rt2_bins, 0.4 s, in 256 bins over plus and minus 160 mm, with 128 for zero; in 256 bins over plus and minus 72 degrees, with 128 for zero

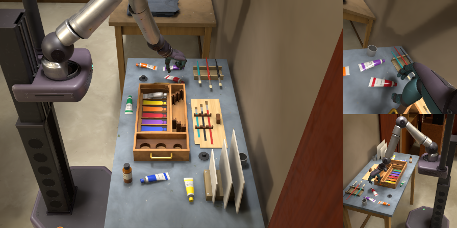R 510 281 99, 0 7 -100, 85 52 4, 47, tips 15 16 124, 23 78 126, 6 78 126, -10 40 66, -22 39 59. Base. Camera 446 -1165 1108, 3 74 -67, 100 -2 2

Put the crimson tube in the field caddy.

0 135 139 93 123 128 148 130 128 128 128 128 128 128 128 128 128 128 128 128 128 128 128 128 128 128
